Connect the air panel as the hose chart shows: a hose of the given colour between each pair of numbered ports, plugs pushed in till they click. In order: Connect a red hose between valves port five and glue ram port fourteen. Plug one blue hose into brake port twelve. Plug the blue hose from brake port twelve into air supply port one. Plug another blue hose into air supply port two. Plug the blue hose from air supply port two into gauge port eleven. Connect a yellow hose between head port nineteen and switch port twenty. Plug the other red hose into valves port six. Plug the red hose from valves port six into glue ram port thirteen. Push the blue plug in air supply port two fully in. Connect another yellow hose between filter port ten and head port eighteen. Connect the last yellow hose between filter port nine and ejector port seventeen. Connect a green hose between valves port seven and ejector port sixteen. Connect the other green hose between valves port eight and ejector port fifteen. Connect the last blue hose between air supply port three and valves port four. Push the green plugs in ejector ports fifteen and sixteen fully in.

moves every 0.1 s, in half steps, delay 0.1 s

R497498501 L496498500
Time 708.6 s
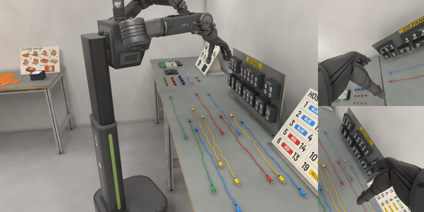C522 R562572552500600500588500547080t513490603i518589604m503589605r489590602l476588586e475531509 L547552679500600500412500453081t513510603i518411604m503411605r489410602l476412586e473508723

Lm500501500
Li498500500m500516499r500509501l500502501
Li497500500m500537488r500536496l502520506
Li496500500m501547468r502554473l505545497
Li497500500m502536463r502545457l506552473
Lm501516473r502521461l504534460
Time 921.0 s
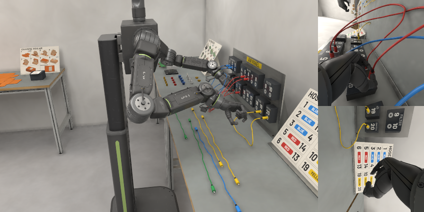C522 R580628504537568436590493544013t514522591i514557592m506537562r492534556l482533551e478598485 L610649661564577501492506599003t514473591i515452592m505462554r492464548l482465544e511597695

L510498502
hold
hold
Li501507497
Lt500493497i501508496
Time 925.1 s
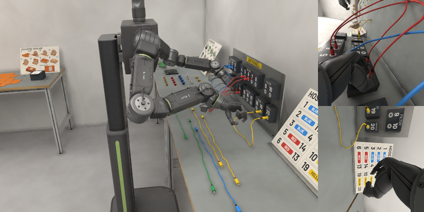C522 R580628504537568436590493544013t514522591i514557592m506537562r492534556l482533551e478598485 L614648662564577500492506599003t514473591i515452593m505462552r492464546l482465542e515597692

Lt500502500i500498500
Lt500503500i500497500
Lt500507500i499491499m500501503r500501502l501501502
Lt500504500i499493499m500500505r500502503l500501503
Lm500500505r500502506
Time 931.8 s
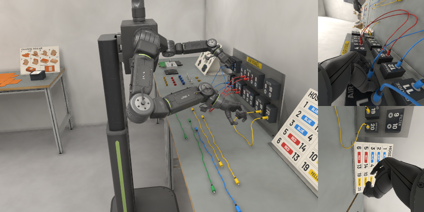C522 R580628504537568436590493544013t514522591i514557592m506537562r492534556l482533551e478598485 L612619687563578500492506599014t514479591i514442591m505463562r492466555l482467550e512585705

Lt500497499i500503500
Lt500495499i500505500
Lt500495500
Li500505500
Li500505500
Lt500499500i500505500
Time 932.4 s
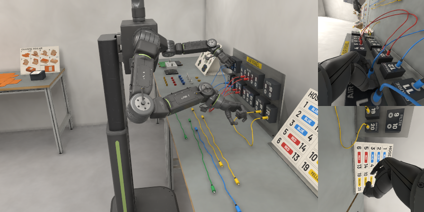C522 R580628504537568436590493544013t514522591i514557592m506537562r492534556l482533551e478598485 L612619687563577500492506599006t514474591i515448592m505463562r492466555l483467550e512585705

Lt500498500i500505500
Lt500502500i500501500
Lt501494496i502507495m500500499r500500499l500500499
Lt502485491i503514490m500500497r500500497l500500498
Lt503480488i504518486
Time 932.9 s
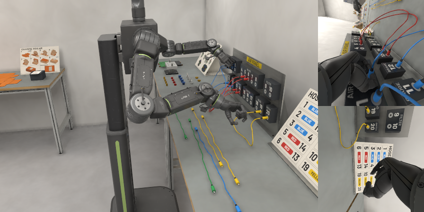C522 R580628504537568436590493544013t514522591i514557592m506537562r492534556l482533551e478598485 L612619687563577500492506599003t514473590i516452591m505463562r492466555l483467550e512585705

Lm500500497l500500498
Lt503481489i504519487m500500497r500500498l500500498
Lr500500498
Lm500500497r500500498l500500498
Lr500500498
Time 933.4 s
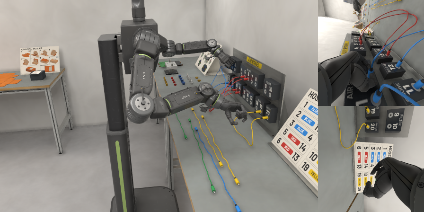C522 R580628504537568436590493544013t514522591i514557592m506537562r492534556l482533551e478598485 L613619687563578500492506599002t515472590i515452591m506463557r492467552l483467547e512585705

hold
Li505519486m500500498r500500498l500499498
L500500504
L502500505
L504500506m500499499r499499499l500499499
L506500507
L508500507
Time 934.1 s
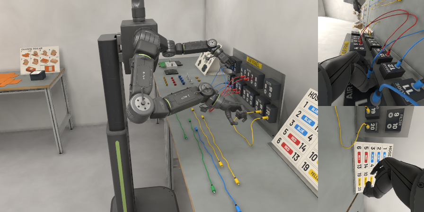C522 R580628504537568436590493544013t514522591i514557592m506537562r492534556l482533551e478598485 L613619687563578500492506599001t515471590i515452592m506463554r492467549l482466544e512585705

L510500508
L514500508i505520485r500499499
L516500509
L518500509
L518500509
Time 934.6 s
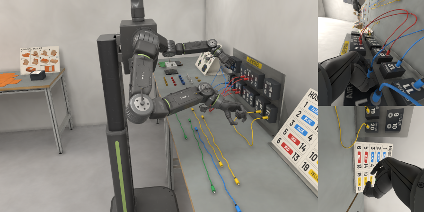C522 R579628503537568436590492544013t514522591i514557592m506537562r492534556l482533551e478598485 L613619687563577500492506600001t516471589i515452592m506462553r492465548l482465543e513585704

hold
hold
L510500506
L503500503
L501500503
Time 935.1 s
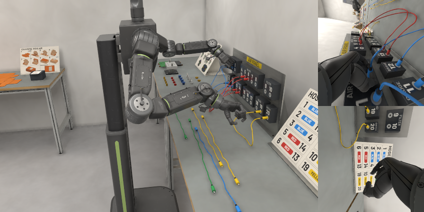C522 R579628503537568436590492544013t514522591i514557592m506537562r492534556l482533551e478598485 L613619687564577500493506600001t516471589i516452592m506462553r492465547l483465543e514585704

hold
hold
hold
hold
Lt501490495i502511494
Lt500500499i500501500
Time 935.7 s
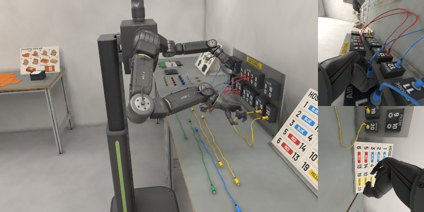C522 R580628504537568436590493544013t514522591i514557592m506537562r492534556l482533551e478598485 L613619687564577500492506600001t515471589i515452592m506462553r492465547l482465543e513585704

Lt500501500i499499500
Lt500501500i499498500
Lt500502500
Lt500503500i500498499
Lt500508501i499492499m500501503r500501503l500501501
Lt499506501i498491499m500500505l500502505
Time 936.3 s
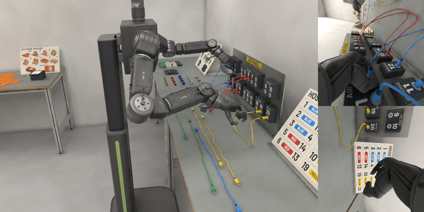C522 R580628504537568436590493544013t514522591i514557592m506537562r492534556l482533551e478598485 L613619687564577500492506600005t515474589i515449592m506462553r492465547l482465543e513585704

Lt499503501i499494500m500500505r500499504l500502506
Li499499500m500500505r500500505l499501506
L500496500i500501500m500501504l499501505
L494488500m500501503l499500505e495488511
L478478502t499501501m500500502r500500502l499499505
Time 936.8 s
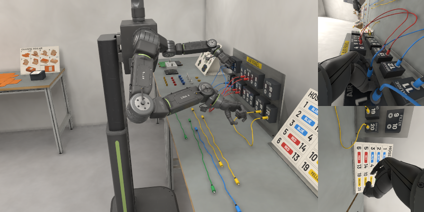C522 R580628504537568436590493544013t514522591i514557592m506537562r492534556l482533551e478598485 L613619688564577500492506599013t514478590i514442591m506463560r492466554l483468549e513585704

L453464509501496503500l498498504
L423460518501492503500
L397460531500486500500l500500499
R493502501 L378476528501480498500l501500499
R493508501500504500500 L371496514501474498500l501500498
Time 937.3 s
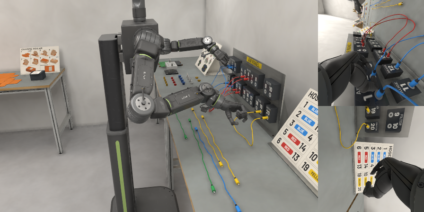C522 R580628504537568436590493544013t514522591i514557592m506537562r492534556l482533551e478598485 L604614690563578503488506599013t514479591i514442591m506463562r492466556l481467553e502582713

R493516501500506500500 L373518489503466499500
R493522501500510500500 L377536467503462499500l500500498
R493524501500510500500 L385544453503462499500
R493522501501510498500 L398542448501468498500
R493520501500508500500 L409538448499472497500
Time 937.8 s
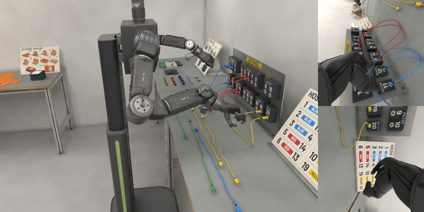C522 R579631504534568435591493540013t514522591i514557592m506537562r492534556l482533551e477601488 L580617691561576521464503593014t514479591i514442591m506463562r492466556l482467551e478565723

R493520501500508500500 L419536450499474497500
R492522503500508500500 L432540449500468496500t501500499e464538492
R490526503500510500500 L448542453500460494500e454598475
R490528504500510500500 L468544457502452494500e452648454
R490528504500512500500 L485546462504448495500e461672432
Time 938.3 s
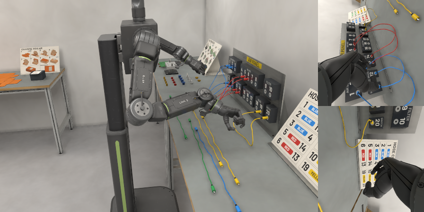C522 R578635504530568433594493534013t514522591i514557592m506537562r492534556l482533551e476605492 L564626681556575534446503584014t514479590i514442591m506463562r492466556l482467550e470565723

R490528503500512500500 L497548460504446495500e477676413
R492530503500512500500 L503548456504448495500e489668396
R492530503500510500500 L506548455504448495500e498652384
R490530503500510500500 L506548453506448496500
R490530503501510498500 L506550455505448498500
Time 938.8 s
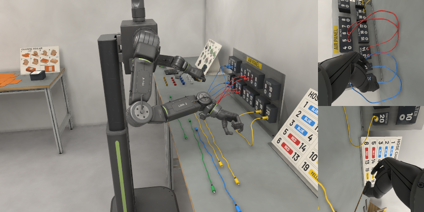C522 R576641505524568431596493527013t514522591i514557592m506537562r492534556l482533551e475610497 L563636674543573553420504560014t514479590i514442591m506463562r492466556l482467550e465597707

R490530504501510498500 L506550455505448498500
R490530504500510500500 L506550455505448498500
R490530504500510500500 L506550455506450496500e515576357
R490534503500512500500 L504552454504450495500e509566341
R492538503500512500500 L497554454504450495500e502554332
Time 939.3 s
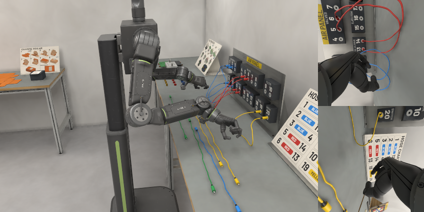C522 R574647506520568429598492520013t514522591i514557592m506537562r492534556l482533551e474613502 L563645666522570567404504527014t515479590i514442591m506463562r492466556l482467550e467618682

R492546503500512500500 L488558454505450498500e504538346
R492550503500510500500 L483558456505452498500
R492544503500508500500 L484546465505462498500
R494532504 L489532474503474499500
R494518504 L492520484503484499500
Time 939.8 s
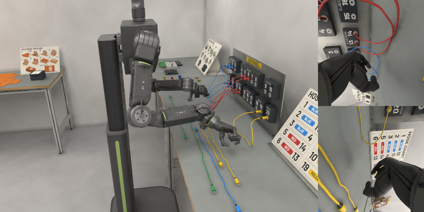C522 R573656506514568428599492513013t514522591i514557592m506537562r492534556l482533551e474616508 L561656658500568573400506494014t514479590i514442591m506463562r492466556l482467550e469625654

R497510503 L493512491500490500500e501500470
Le498500478
hold
hold
R497498501
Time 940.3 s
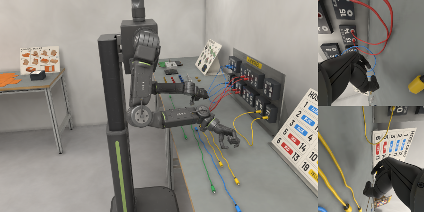C522 R572659506514568428599492512013t514522591i514557592m506537562r492534556l482533551e474617510 L560659656494568573401506487014t514479590i514442591m506463562r492466556l482467550e469626648

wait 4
L498500504
hold
hold
hold
L497500501
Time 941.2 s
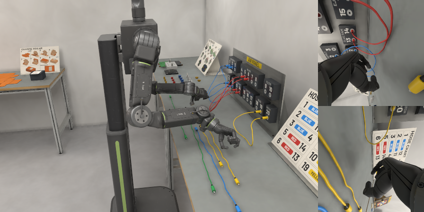C522 R572659506514568428599492512013t514522591i514557592m506537562r492534556l482533551e474617510 L560659656494568573401506487014t514479590i514442591m506463562r492466556l482467550e469626648

B499496500
B497486500
B495472500
B493460500
B491451500
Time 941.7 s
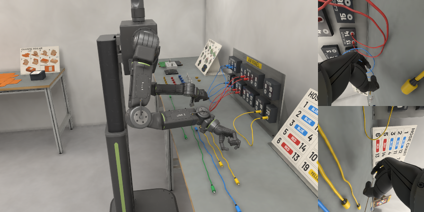C522 R572659502514567427599492512013t514522591i514557592m506537562r492534556l482533551e473617504 L559660652494568573401506487014t514479590i514442591m506463562r492466556l482467550e469626643

B490446500
B490445501
B490449501
R500498506498502499500 B492457500
B494468500
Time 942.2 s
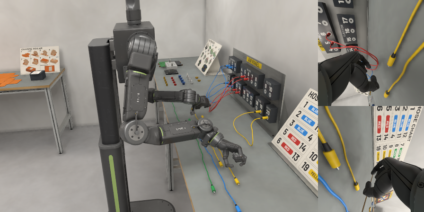C522 R569660470514568428599492512013t514522591i514557592m506537562r492534556l482533551e471617477 L557659620494567574401506487014t514479590i514442591m506463562r492466556l482467550e466626615

B497481500
R500496506
hold
hold
hold
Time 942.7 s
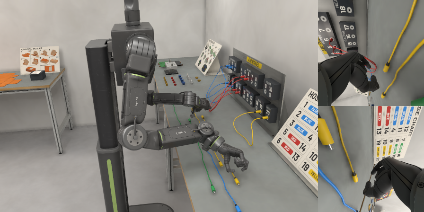C522 R569659464513567427599492511013t514522591i514557592m506537562r492534556l482533551e470618468 L556659614494568573401506487014t514479590i514442591m506463562r492466556l482467550e465626606

hold
hold
hold
hold
hold
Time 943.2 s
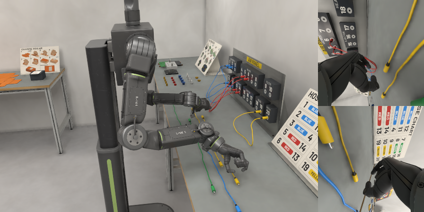C522 R569659464513568427599492511013t514522591i514557592m506537562r492534556l482533551e470617468 L556659614494568574401506487014t514479590i514442591m506463562r492466556l482467550e466626606

hold
hold
hold
hold
hold
R496520500500504500500 L500522494500506500500
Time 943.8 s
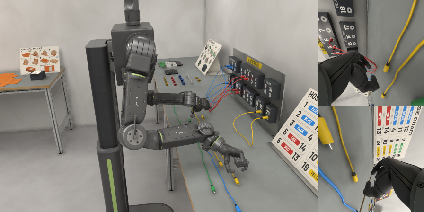C522 R569659464513567427599492511013t514522591i514557592m506537562r492534556l482533551e470617468 L556659614494568573401506487014t514479590i514442591m506463562r492466556l482467550e466626606

R494542500500508500500 L505544489500510500500
R494556500 L505556489500512500500
R495554502 L503556493
R497544503 L500546496
R497532503 L498534499
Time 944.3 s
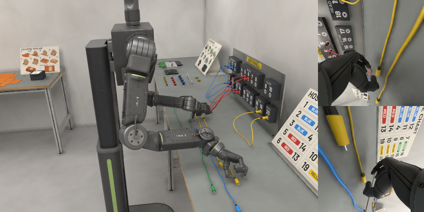C522 R568666464511567427599492508013t514522591i514557592m506537562r492534556l482533551e471619471 L557666612498567574401506492014t514479590i514442591m506463562r492466556l482467550e466626607

R497518501
L497508501
Lt500500501
hold
Lt501500501
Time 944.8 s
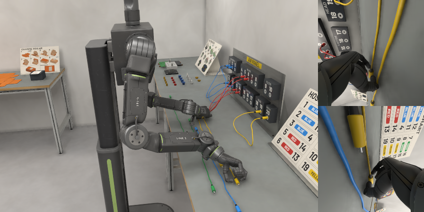C522 R568671464511567427599492508012t513522590i514557592m506537562r492534556l482533551e471620473 L557671612498568574401506492013t513478590i514442591m506463562r492466556l482467550e467626606

L499502502t501500501
Rt501502501i500497500 Lt501498501i500502500
Rt502504500i501495500 Lt501496501i500505501
Ri501495500 Li501505500
Ri501495500 Li501505500
Rt501502500i500495500 Lt502497500i501505500
Rt501502501i500495500 Li500505500
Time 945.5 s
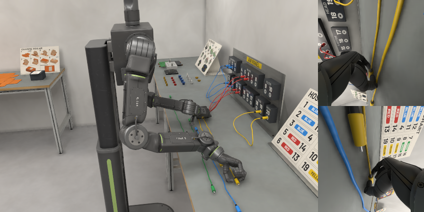C522 R568671464511568427599492508007t514525590i515552592m506537562r492534556l482533551e471620473 L557671612499568574401506492008t513476590i515447592m506463562r492466556l482467550e467626606

Rt501502501i500495500 Li501505500
Rt501499500i500499499 Lt501497500i500505500
Rt501502498i501497497r500500499l501500499 Lt501500500i500502499
R498502499t501505497i501494496m500500497r500500497l501500498 Lt502496498i501506497m500500499r500500498l501500498
Rt502507497i502492496 Lt502492496i502509495m500500497
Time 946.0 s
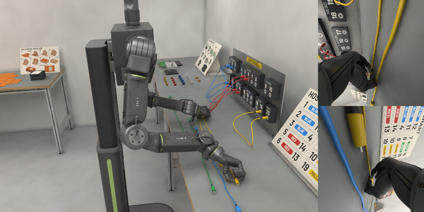C522 R568671464511568427599492508004t513526590i515549592m506537562r492534556l482533551e471620473 L557670612499568574401507492004t513474591i515451592m506463562r492466556l482467550e467626606

Rl501500498 Lt502491496i502510495r500500497
Rt502508497m500500497r500500498l501500498 Lm500500497l500500498
Ri501492496r500500498 Lm500500497r500500498
Rm500500497r500500498l500500498 Lr500500498l500500498
Lm500500497r500500498l500500498
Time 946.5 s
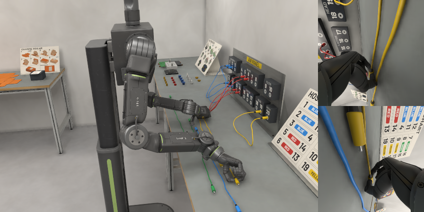C522 R568670464511567427599492507003t514527589i517548591m506537558r492534552l483533548e471620473 L557671612499568574401507492003t514473590i515452592m506463559r492466553l482467548e467626607

Rm500500498r500500498l500500498 L497502501
R498496504 L497496501m500500498r500500498l500499498
R498486504m500500498r500500498l500500498 L498488499m500500498r500500498
R497468507 L498470495
R498448510t501505498i500494497m500501498r500501498l500501499 L499450491t501494498i501507497m500499498r499499498l500499498
R496424516t501503499i500496499l500501499 L499424487t501496499i501505498
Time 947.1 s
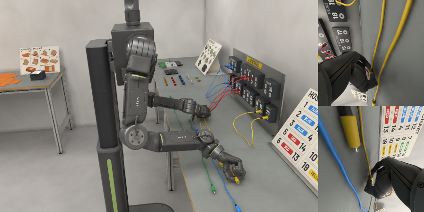C522 R568668464511568427599492507003t514527590i517548591m506537554r492534549l482533544e471620473 L558668612499568574400506492003t514473590i516452592m506463554r492466549l482466544e466626606

R495404517m499500500 L500404485m499500500l500500499
R495396517i500496498m500500501r499501500l500501500e499492482 L500396485m500500501r500499500
R496402516t500505498i500495497e504494484 L500402485t501494498i501506497e500498474
R497430512t501506498i501494497r499501500l500501500e505496489 L497432490t501493497i501507496r500499500
Rm500500499r500501499e504498495 L498462495m500500499l500499500
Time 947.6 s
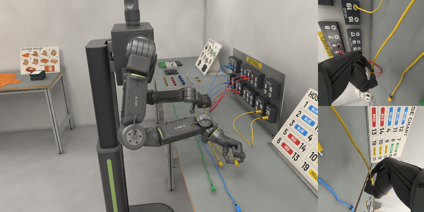C522 R567650467511568427599492508003t515526590i515548592m506538554r491535548l482535544e470618470 L558650608499568573400506493003t514473591i516452592m506462554r492465548l482466543e466626603

Rt501508497i502493496l500500499 Lt501492496i501508495r500499499
Rt500505498i500495497l500500499 Lt501495498i501506497
Rt500503499i499496498 Lt501496498i501504497
Rm500500501r500500501l500500501 Lm500500501r500500501l501501501
Ri501496498
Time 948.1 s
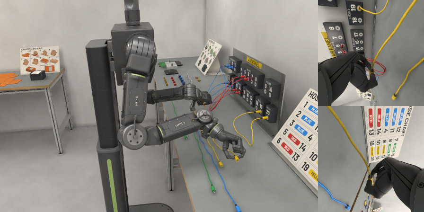C522 R567647468511568427599492508003t514526590i515548592m506538553r492536547l482535543e470618469 L558647608499568574400506492004t515473590i516452592m505462553r492464547l481465543e466625602

Rm500500502 Li500504498
hold
hold
R502494512500494500500 L501498498500506500500e495500496
R505486524500488500500 L507496494498514499500e493500495
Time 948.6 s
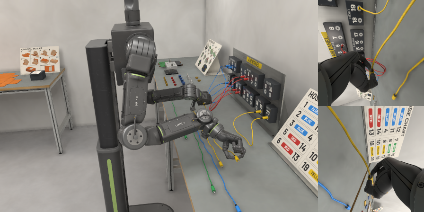C522 R567647468511568427599492508004t514526590i516548592m506538555r492536548l481535544e470618469 L558647608499568574400506492004t515473590i516452592m505462554r492464548l482466544e466625602

R512476546502474501500 L514492486497526501500
R517466565501464503500 L521490480497536503500
R522460578503456503500 L524488478497542503500
R526458584503452503500t501505498 L527486476497546503500i500505498m500501501
R525458586503450503500i501495497m500500499 L528486475495548502500t500495498i501506497
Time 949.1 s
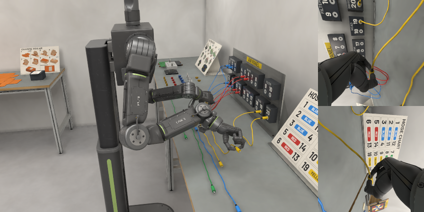C522 R571642478524568431596494527004t514526590i516548592m506538555r492536548l481535544e472617467 L562646604512569572401505512004t515473590i516452592m505462554r492464548l482466544e465626604

R527456587503450503500t501506497i501494497r500500499l501500499 L528486475495550502500t500494498i501507497m500500499r500500499l500500499e519496570
R525456586503448503500t500507497i501493496m500500498 L528486475495550502500t500493497l500499499e530492586
R527456587503448503500t500508497i501492496 L527486476495550502500t501492497i502508496e535490590
R527456587504448506500t501509496 L530488475494550504500t501491496i502509495
R527456587504450506500 L529488477494550504500
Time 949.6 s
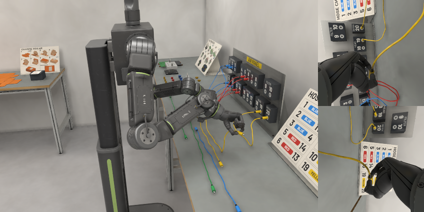C522 R577634496544570444581495558003t514527590i515548592m506538553r492536547l482535543e481615462 L569643599533571562410504544003t514473590i516452592m505462553r492464547l482465543e469625617

R527454587505450504500 L530488475494550504500
R527454587505448504500i502492495 L530486475495550502500
R527454587503448503500 L530486475495550502500
R528454585503448503500 L531486476495550502500
R530454586505448504500 L531486476496550505500
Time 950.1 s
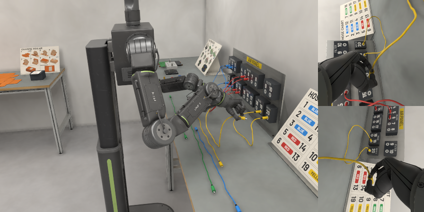C522 R584625513558573463557496582003t514527590i516548592m506538553r492536547l482535543e494612459 L576641593550573546430503572003t514473590i516453592m505462553r492464547l482465543e477622630

R530454586505448504500 L531486476496550505500
R530454586505448504500 L531486476494548504500
R532454585505450504500 L533488477494548504500
R537458584505450504500 L539492479494548504500
R544466583505452504500 L551498482494546504500
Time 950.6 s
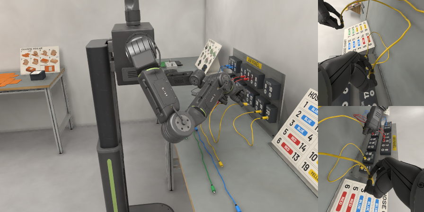C522 R590618529564575483530496595003t514527590i517548592m506538553r492536547l482535543e511607460 L582639588560576528454504589003t514473590i516453592m505462553r492464547l482465543e488615642

R560482581503456503500 L573512491494542504500
R579498577503460503500 L596524498495538502500
R591510574503466503500 L612536505497534503500
R595516569503470503500 L620538508497528501500
R589518558504478502500 L611534509497520501500
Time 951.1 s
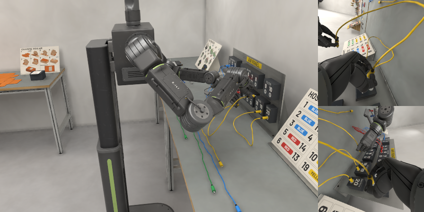C522 R604616547564577504499495600003t514527590i517548592m506538553r492536547l482535543e528601468 L599643585563578506484505599003t514473590i516453592m505462553r492464547l482465543e506605646

R578514547503484499500 L594528508498512499500
R556510532 L565518505
R535504521 L540512503
R519502512 L523506503t503491496
R512500507t501507497i500493496 L513504501t503492497i500507496
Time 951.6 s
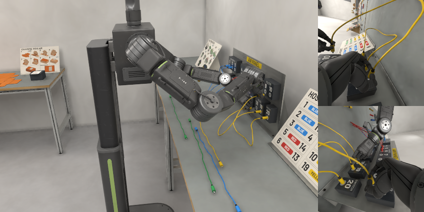C522 R617619555563577511490494599003t514527590i517548592m506538553r492536547l482535543e538597480 L615649586563578501491506599003t514473590i516453592m505462553r492464547l482465543e520599637

Rt501504499i499496498 Lt503495498i500504497
Rt501503499m500500501 Lt502496498i500504498
Rr500500501l500500501 Li501503498m500500501r500500501l500501501
Ri501496498 Lt500496498
Rm500500501
